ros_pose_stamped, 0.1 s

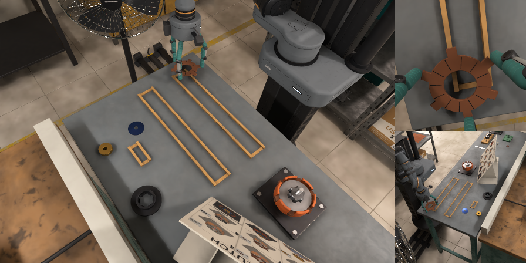R 359 -239 34, 8 11 -99, 82 56 13, 110. Base. Camera 787 338 752, -34 -39 -85, -79 62 3
pose: {position: {x: 0.3589, y: -0.2389, z: 0.0344}, orientation: {x: 0.465, y: 0.883, z: 0.068, w: 0.010}}
gripper: {position: 0.1102}
base: {forward: 0.0000, left: 0.0000, turn_left: 0.000}

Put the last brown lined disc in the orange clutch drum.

pose: {position: {x: 0.3591, y: -0.2385, z: 0.0420}, orientation: {x: 0.464, y: 0.883, z: 0.069, w: 0.010}}
gripper: {position: 0.1006}
base: {forward: 0.0000, left: -0.0001, turn_left: 0.000}
